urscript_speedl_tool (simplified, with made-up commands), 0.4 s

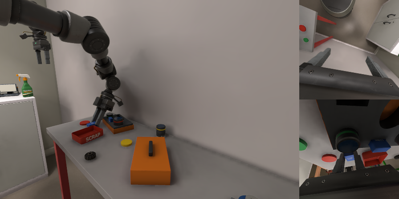R -265 265 663, -35 85 -40, 75 -1 -66, 27. L -651 -27 903, 0 100 0, -82 0 57, 110. Base. Camera 289, 0 22 98, 100 -1 0

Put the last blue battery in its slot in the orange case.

right: speedl(in_tool([-0.039, -0.013, -0.128, -0.16, 1.09, 0.25]), a=5)
right: rq_move(206)
left: speedl(in_tool([0.000, 0.000, 0.000, 0.00, 0.00, 0.00]), a=5)
left: rq_move(0)
set_base([0.000, 0.000, 0.000])
